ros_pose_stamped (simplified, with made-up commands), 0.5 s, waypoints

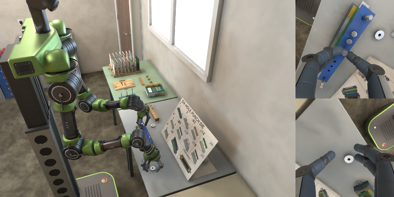R 422 -357 891, 0 0 -100, -85 52 0, 38, tips 0 -28 145, 12 27 146, -12 27 146. L 483 -30 928, 2 -1 -100, 90 44 2, 14, tips 0 11 146, 12 -12 145, -12 -29 147. Base. Camera 167 -1119 1935, 25 78 -57, 95 -32 -2
right_pose: {position: {x: 0.4220, y: -0.3573, z: 0.8913}, orientation: {x: 0.488, y: -0.873, z: 0.000, w: 0.001}}
right_gripper: {position: 0.0380}
right_thumb: {thumb_x: 0.0000, thumb_y: -0.0282, thumb_z: 0.1453}
right_index: {index_x: 0.0115, index_y: 0.0266, index_z: 0.1464}
right_middle: {middle_x: -0.0115, middle_y: 0.0271, middle_z: 0.1465}
left_pose: {position: {x: 0.4833, y: -0.0295, z: 0.9276}, orientation: {x: 0.530, y: 0.848, z: 0.003, w: 0.012}}
left_gripper: {position: 0.0141}
left_thumb: {thumb_x: 0.0000, thumb_y: 0.0110, thumb_z: 0.1464}
left_index: {index_x: 0.0115, index_y: -0.0119, index_z: 0.1447}
left_middle: {middle_x: -0.0115, middle_y: -0.0285, middle_z: 0.1468}
base: {forward: 0.0000, left: 0.0000, turn_left: 0.000}

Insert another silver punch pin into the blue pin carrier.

right_pose: {position: {x: 0.4218, y: -0.3574, z: 0.8914}, orientation: {x: 0.488, y: -0.873, z: 0.001, w: 0.001}}
right_gripper: {position: 0.0383}
right_thumb: {thumb_x: 0.0000, thumb_y: -0.0283, thumb_z: 0.1453}
right_index: {index_x: 0.0115, index_y: 0.0267, index_z: 0.1463}
right_middle: {middle_x: -0.0115, middle_y: 0.0272, middle_z: 0.1464}
left_pose: {position: {x: 0.4829, y: -0.0297, z: 0.9114}, orientation: {x: 0.531, y: 0.848, z: 0.003, w: 0.013}}
left_gripper: {position: 0.0101}
left_thumb: {thumb_x: 0.0000, thumb_y: 0.0087, thumb_z: 0.1456}
left_index: {index_x: 0.0115, index_y: -0.0093, index_z: 0.1437}
left_middle: {middle_x: -0.0115, middle_y: -0.0280, middle_z: 0.1467}
base: {forward: -0.0001, left: 0.0000, turn_left: 0.000}
